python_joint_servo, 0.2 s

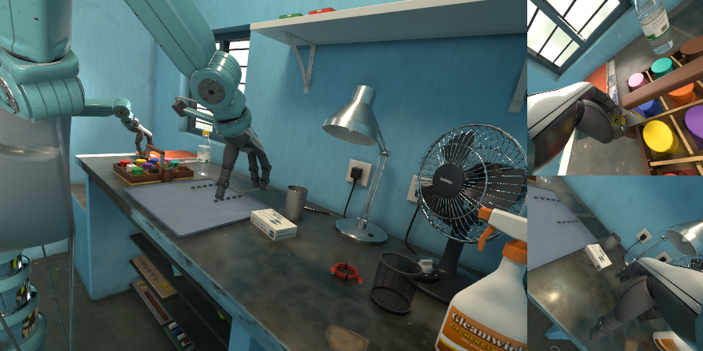R joints 24 146 -57 127 -1 15 118, 302 -500 206, 0 0 -100, 100 0 0, 96, tips 15 -12 123, 21 106 124, 4 106 125. L joints 64 55 -58 95 46 -71 49, 577 350 84, -1 1 -100, -98 -20 1, 19, tips 17 -31 123, 21 -65 125, 4 -66 125. Torso joints 331. Base. Camera -102 -837 376, 79 56 -25, 60 -79 13
right.servo_j([0.410, 2.555, -0.990, 2.211, -0.014, 0.263, 2.059])
right.gripper.move(0.096)
right.move_thumb(0.015, -0.012, 0.123)
right.move_index(0.021, 0.106, 0.124)
right.move_middle(0.004, 0.106, 0.125)
left.servo_j([1.115, 0.967, -1.014, 1.665, 0.797, -1.238, 0.854])
left.gripper.move(0.019)
left.move_thumb(0.017, -0.031, 0.123)
left.move_index(0.021, -0.065, 0.125)
left.move_middle(0.004, -0.066, 0.125)
torso.move(0.331)
base.move(0.000, 0.000, 0.000)

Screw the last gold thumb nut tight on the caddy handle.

right.servo_j([0.406, 2.552, -0.989, 2.210, -0.014, 0.259, 2.058])
left.servo_j([1.136, 1.027, -1.032, 1.555, 1.164, -1.000, 0.229])
left.gripper.move(0.004)
left.move_thumb(0.016, -0.040, 0.121)
left.move_index(0.021, -0.061, 0.124)
left.move_middle(0.005, -0.063, 0.124)
torso.move(0.332)
